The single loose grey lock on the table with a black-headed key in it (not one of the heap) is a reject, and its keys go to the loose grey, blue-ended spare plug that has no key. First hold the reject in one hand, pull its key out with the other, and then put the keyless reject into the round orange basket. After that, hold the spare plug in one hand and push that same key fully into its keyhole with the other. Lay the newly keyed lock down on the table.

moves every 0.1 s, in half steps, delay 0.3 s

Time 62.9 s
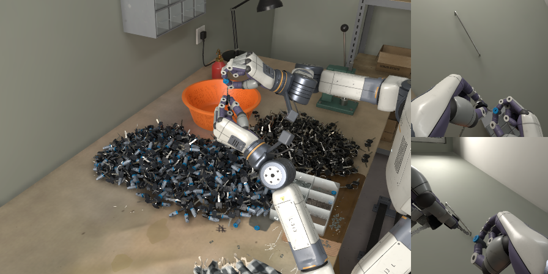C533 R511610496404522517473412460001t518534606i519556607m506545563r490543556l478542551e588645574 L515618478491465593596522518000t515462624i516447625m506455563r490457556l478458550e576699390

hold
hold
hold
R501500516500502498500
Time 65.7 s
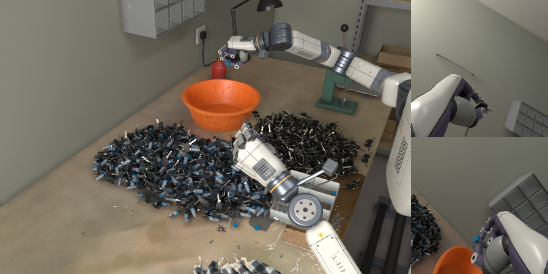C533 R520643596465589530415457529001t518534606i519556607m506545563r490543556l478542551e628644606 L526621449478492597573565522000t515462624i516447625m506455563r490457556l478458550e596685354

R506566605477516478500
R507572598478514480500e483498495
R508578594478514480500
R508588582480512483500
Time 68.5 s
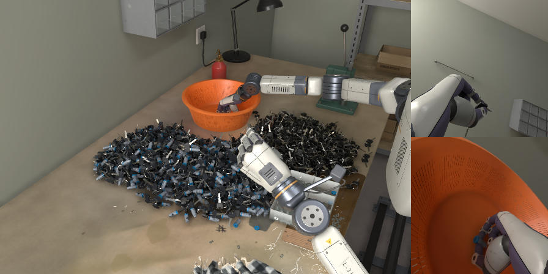C533 R525726640500600500417500555001t517534606i519557608m506545563r490543556l478542551e622666599 L527621446475495597568570521000t515462624i516447625m506455563r490457556l478458550e600684351

Rt500495500i499508500l500499504
Rt500499500m500500506r500499507l501498504
Ri500500501m500500506l501499505
Rr500500504
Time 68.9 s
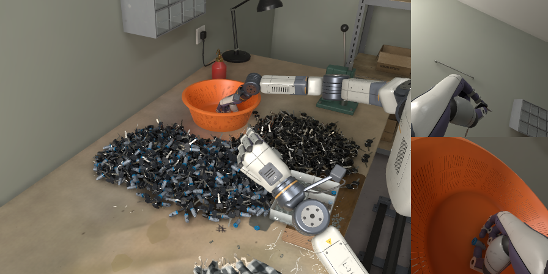C533 R525726640500600500417500555012t517527606i518565607m506544565r490542557l478541552e622666599 L527621446475495597568570521000t515462624i516447625m506455563r490457556l478458550e600684351

Rr500500502
Rm500500501r500500502l500500502
hold
hold
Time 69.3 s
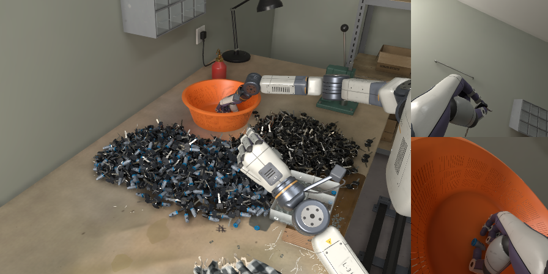C533 R525726640500600500417500555015t517526606i517568608m506543573r490541564l479539558e622666599 L527621446475495597568570521000t515462624i516447625m506455563r490457556l478458550e600684351

R500484500
R500464500
R500438500
R500422500
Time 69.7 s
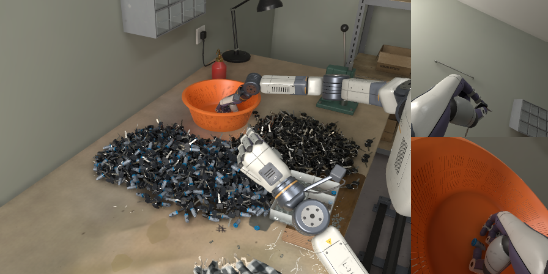C533 R525726640500600500417500555015t517526606i517568608m506543574r490541566l479539559e622666599 L527621446475495597568570521000t515462624i516447625m506455563r490457556l478458550e600684351

R500402500
R500390498
R501382494e505452513
R501380484500498498500
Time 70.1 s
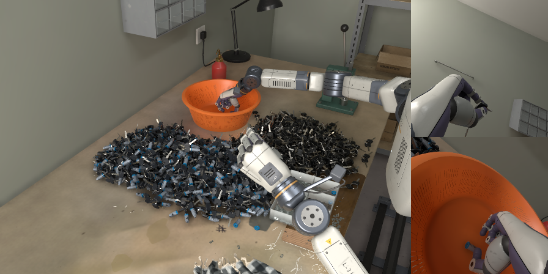C533 R525716640500600500417500555015t517526606i517568608m506543574r490541566l479539560e624662601 L527621446475495597568570521000t515462624i516447625m506455563r490457556l478458550e600684351

R500388467502494498500
R501396451502492498500
R500410429504492497500
R501428410504492497500
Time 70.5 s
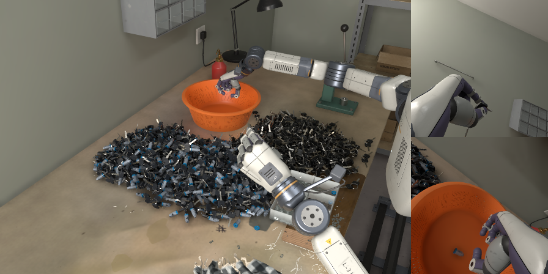C533 R525694639500600500417500555015t517526606i517568608m506543574r490541566l479539560e625654603 L527621446475495597568570521000t515462624i516447625m506455563r490457556l478458550e600684351

R500450394504492497500
R501466388504492497500e498490500
R500480382502492498500e491492498
R502488382502492498500
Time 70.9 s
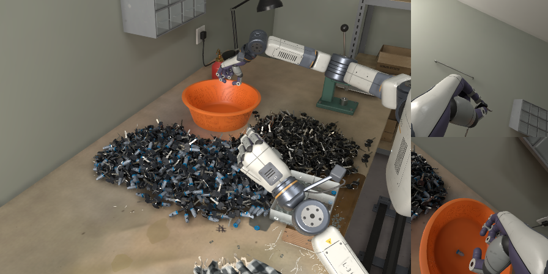C533 R525677627501600503414500551015t517526606i517568608m506543574r490541566l479539560e625649604 L527621446475495597568570521000t515462624i516447625m506455563r490457556l478458550e600684351

R502494382502490498500
R502500382504490497500
R499504380504490497500
R499506380504492497500
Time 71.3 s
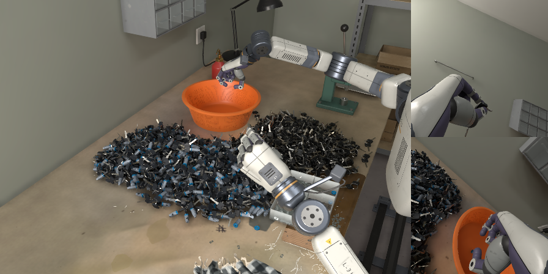C533 R525672605502600505411500546015t517526606i517568608m506543574r490541566l479539560e625648604 L527621446475495597568570521000t515462624i516447625m506455563r490457556l478458550e600684351

R501510378502492498500e459504477
R501512380504492497500e454500474
R502512382504492497500
R501516380504492497500
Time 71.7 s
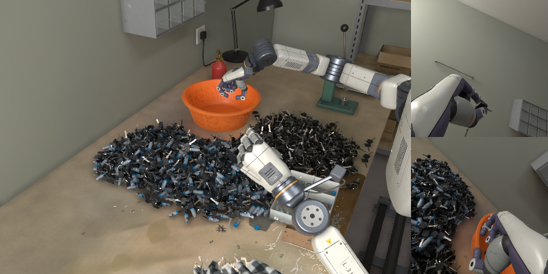C533 R525672582503600508409500541015t517526606i517568608m506543574r490541566l479539560e619649601 L527621446475495597568570521000t515462624i516447625m506455563r490457556l478458550e600684351

R499516380504492497500 L500500498
R501518380504492497500
R502518382504492499500
R502520382504492499500e442506444
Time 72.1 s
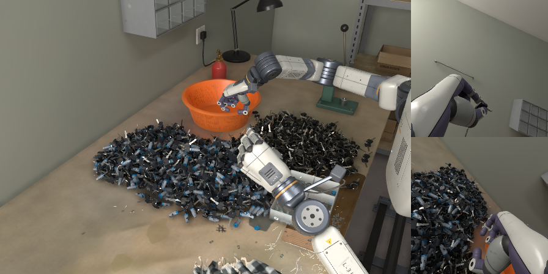C533 R526674559504599511407500536015t517526606i517568608m506543574r490541566l479539560e609650595 L527621446475495597568570521000t515462624i516447625m506455563r490457556l478458550e600684350

R500522382502490500500e441502436
R502522382502490498500
R502524384504492497500
R502524384504492499500
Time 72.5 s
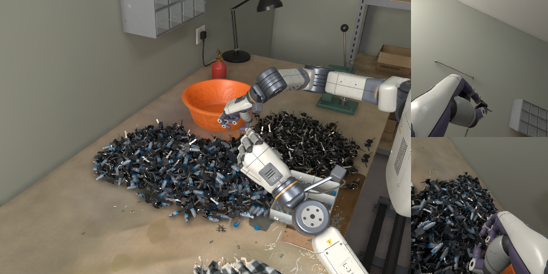C533 R526678537504599514405500531015t517526606i517568608m506543574r490541566l479539560e598652585 L527622445475495597568570521000t515462624i516447625m506455563r490457556l478458550e600684350

R502528382504492499500
R500532384504492499500e455506417
R500540386504494499500e457486417
R500548394502494500500e467492423
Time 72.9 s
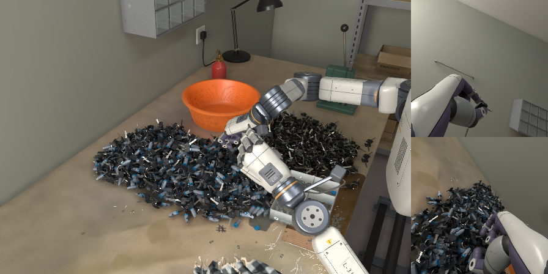C533 R526682514504599516403500526015t517526606i517568608m506543574r490541566l479539560e587653571 L527622445475495597568570521000t515462624i516447625m506455563r490457556l478458550e601684351

R502564414e479516435
R502578435e490536447
R501582463e498540468
R501574482
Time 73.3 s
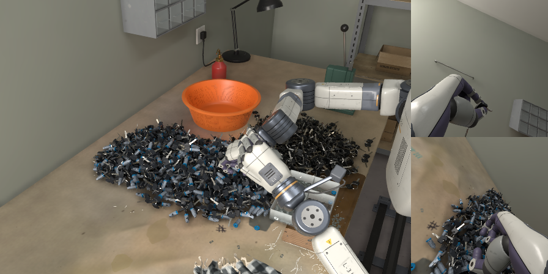C533 R526689492504598519402500521015t517526606i517568608m506543574r490541566l479539560e579653555 L527622445475495597568570521000t515462624i516447625m506455563r490457556l478458550e600684350

R501556496
R502538502
R500520502
hold
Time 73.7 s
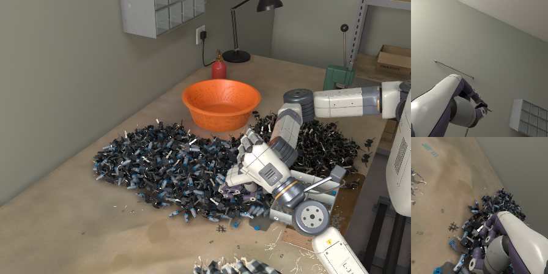C533 R526704483504598519402500521015t517526606i517568608m506543574r490541566l479539560e578659548 L527622445475495597568570521000t515462624i516447625m506455563r490457556l478458550e600684350

hold
hold
hold
hold
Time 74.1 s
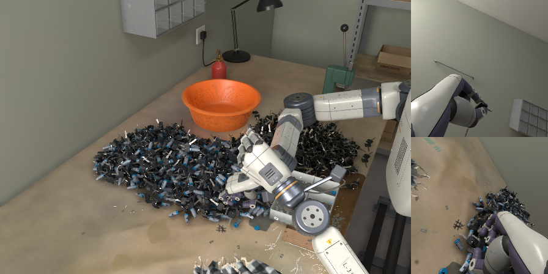C533 R526709483504598518402500521015t517526606i517568608m506543574r490541566l479539560e579662548 L527622445475495597568570521000t515462624i516447625m506455563r490457556l478458550e600684350

hold
hold
hold
hold
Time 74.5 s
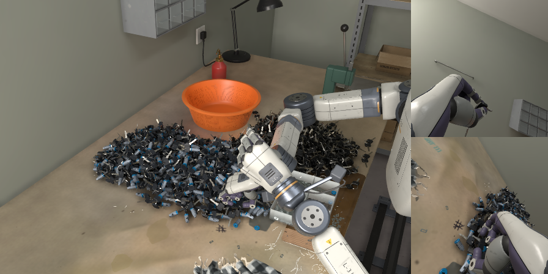C533 R526709483504598518402500520015t517526606i517568608m506543574r490541566l479539560e579662548 L527622445475495597568570521000t515462624i516447625m506455563r490457556l478458550e600684350

hold
hold
hold
hold
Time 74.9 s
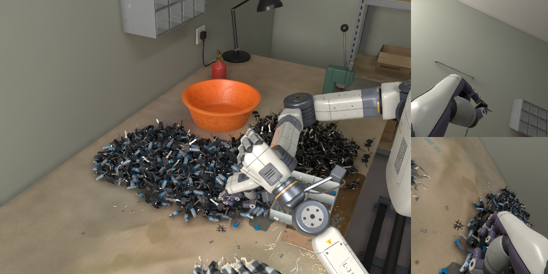C533 R526709483504598518402500520015t517526606i517568608m506543574r490541566l479539560e579662548 L527622445475495597568570521000t515462624i516447625m506455563r490457556l478458550e600684350

hold
hold
Lt505475489i506527486
hold
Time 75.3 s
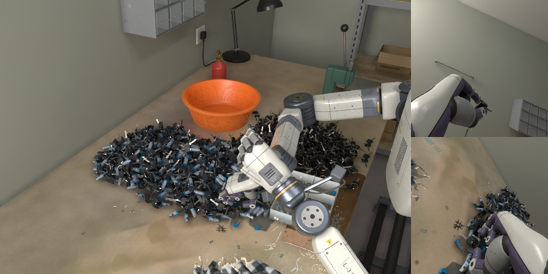C533 R526709483504598518402500520015t517526606i517568608m506543574r490541566l479539560e579662548 L527622445475495597568570521000t515462624i516447625m506455563r490457556l478458550e600684350

hold
hold
hold
hold
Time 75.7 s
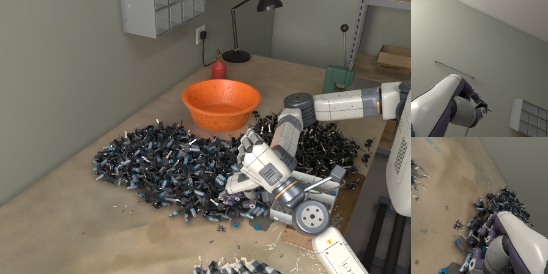C533 R526709483504598518402500520015t517526606i517568608m506543574r490541566l479539560e579662548 L527622445475495597568570521000t515462624i516447625m506455563r490457556l478458550e600684350

hold
hold
hold
hold
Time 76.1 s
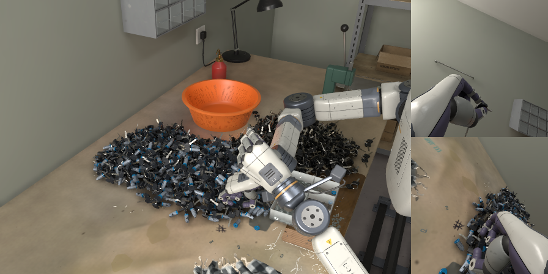C533 R526709483504598518402500520015t517526606i517568608m506543574r490541566l479539560e579662548 L527622445475495597568570521000t515462624i516448625m506455563r490457556l478458550e600684350

hold
hold
hold
hold
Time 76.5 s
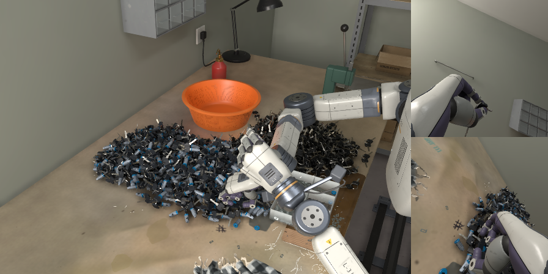C533 R526709483504598518402500520015t517526606i517568608m506543574r490541566l479539560e579662548 L527622445475495597568570521000t515462624i516448625m506455563r490457556l478458550e600684350

hold
hold
hold
hold
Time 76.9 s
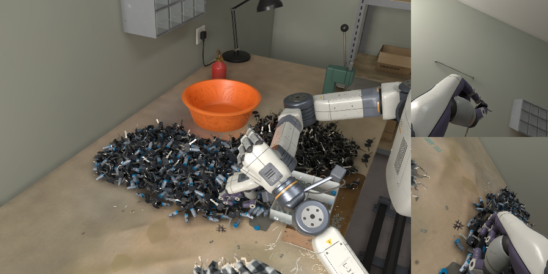C533 R526709483504598518402500520015t517526606i517568608m506543574r490541566l479539560e579662548 L527622445475495597568570521000t515462624i516448625m506455563r490457556l478458550e600684350

hold
hold
hold
hold
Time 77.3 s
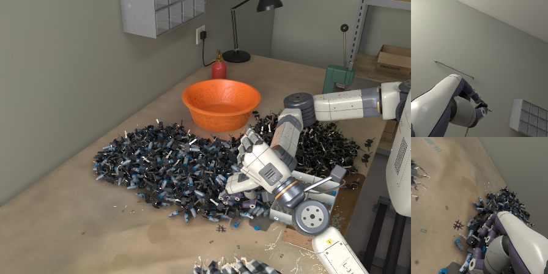C533 R526709483504598518402500520015t517526606i517568608m506543574r490541566l479539560e579662548 L527622445475495597568570521000t515462624i516448625m506455563r490457556l478458550e600684350

hold
hold
hold
hold
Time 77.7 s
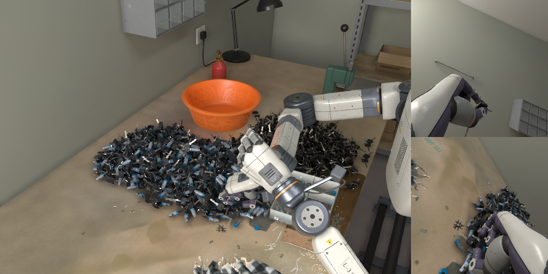C533 R526709483504598518402500520015t517526606i517568608m506543574r490541566l479539560e579662548 L527622445475495597568570521000t515462624i516448625m506455563r490457556l478458550e600684350

hold
hold
hold
hold
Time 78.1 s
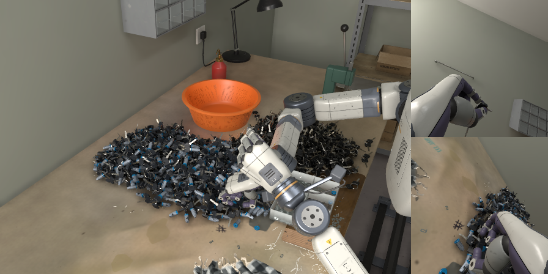C533 R526709483504598518402500520015t517526606i517568608m506543574r490541566l479539560e579662548 L527622445475495597568570521000t515462624i516448625m506455563r490457556l478458550e600684350

hold
hold
hold
hold
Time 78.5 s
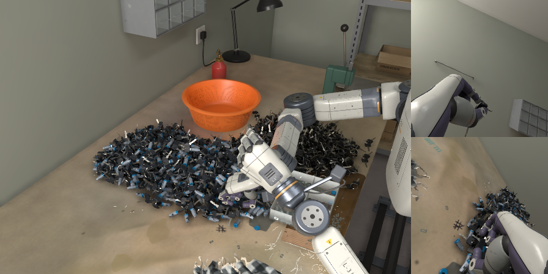C533 R526709483504598518402500520015t517526606i517568608m506543574r490541566l479539560e579662548 L527622445475495597568570521000t515462624i516448625m506455563r490457556l478458550e600684350

hold
hold
hold
hold
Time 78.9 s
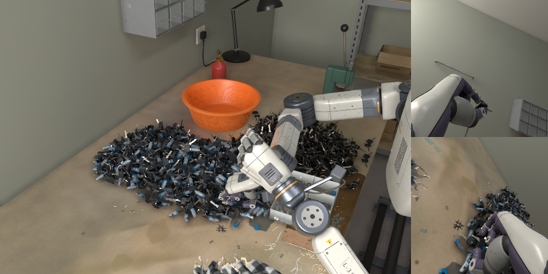C533 R526709483504598518402500520015t517526606i517568608m506543574r490541566l479539560e579662548 L527622445475495597568570521000t515462624i516448625m506455563r490457556l478458550e600684350

hold
hold
hold
hold
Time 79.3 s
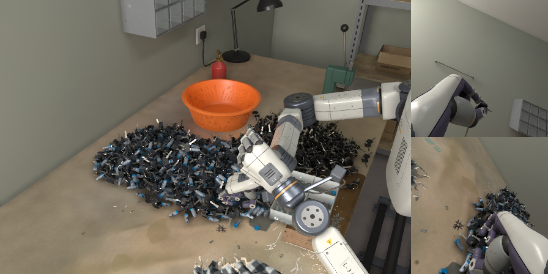C533 R526709483504598518402500520015t517526606i517568608m506543574r490541566l479539560e579662548 L527622445475495597568570521000t515462624i516448625m506455563r490457556l478458550e600684350

hold
hold
hold
hold
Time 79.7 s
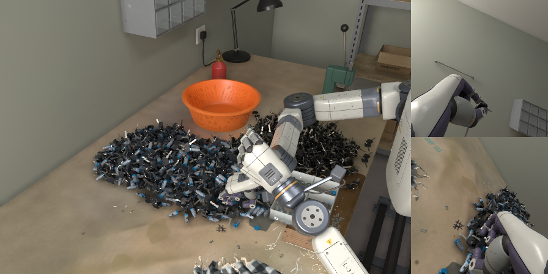C533 R526709483504598518402500520015t517526606i517568608m506543574r490541566l479539560e579662548 L527622445475495597568570521000t515462624i516448625m506455563r490457556l478458550e600684350

hold
hold
hold
hold
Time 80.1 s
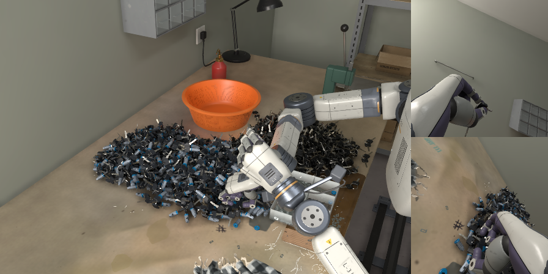C533 R526709483504598518402500520015t517526606i517568608m506543574r490541566l479539560e579662548 L527622445475495597568570521000t515462624i516448625m506455563r490457556l478458550e600684350

hold
hold
hold
hold
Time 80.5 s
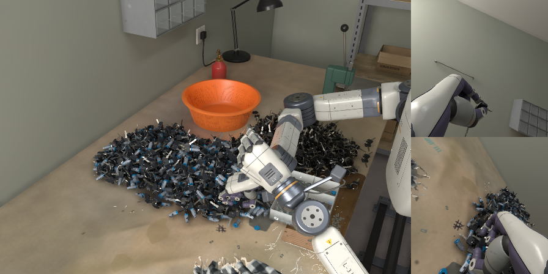C533 R526709483504598518402500520015t517526606i517568608m506543574r490541566l479539560e579662548 L527622445475495597568570521000t515462624i516448625m506455563r490457556l478458550e600684350

hold
hold
hold
hold
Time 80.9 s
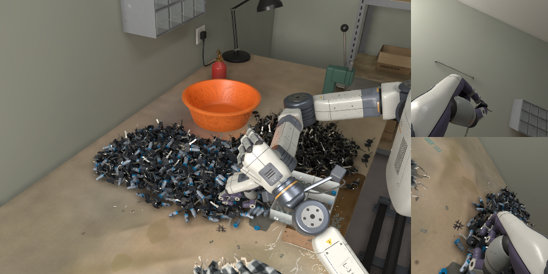C533 R526709483504598518402500520015t517526606i517568608m506543574r490541566l479539560e579662548 L527622445475495597568570521000t515462624i516448625m506455563r490457556l478458550e600684350

hold
hold
hold
hold
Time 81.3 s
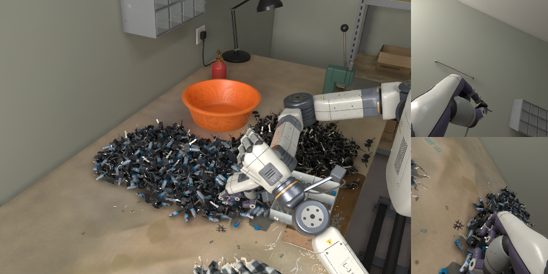C533 R526709483504598518402500520015t517526606i517568608m506543574r490541566l479539560e579662548 L527622445475495597568570521000t515462624i516448625m506455563r490457556l478458550e600684350

hold
hold
hold
hold
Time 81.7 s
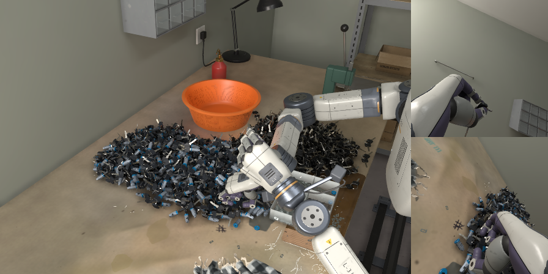C533 R526709483504598518402500520015t517526606i517568608m506543574r490541566l479539560e579662548 L527622445475495597568570521000t515462624i516448625m506455563r490457556l478458550e600684350

hold
hold
hold
hold
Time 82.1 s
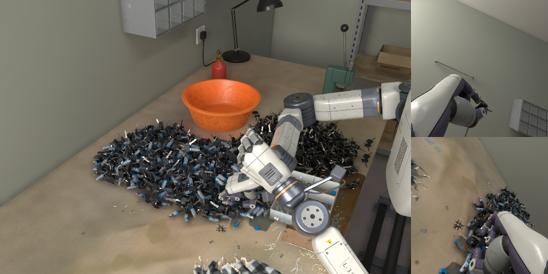C533 R526709483504598518402500520015t517526606i517568608m506543574r490541566l479539560e579662548 L527622445475495597568570521000t515462624i516448625m506455563r490457556l478458550e600684350

hold
hold
hold
hold
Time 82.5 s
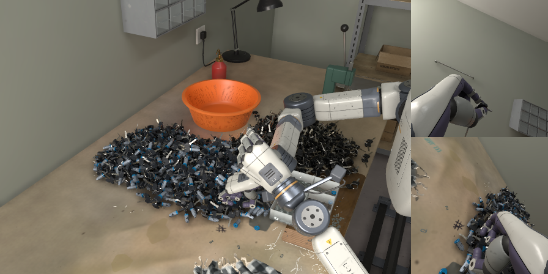C533 R526709483504598518402500520015t517526606i517568608m506543574r490541566l479539560e579662548 L527622445475495597568570521000t515462624i516448625m506455563r490457556l478458550e600684350

hold
hold
R500506498501496506500t500504500i500498500
R499510494502490510500t501504499i501496498m500500499r500500499l500500499
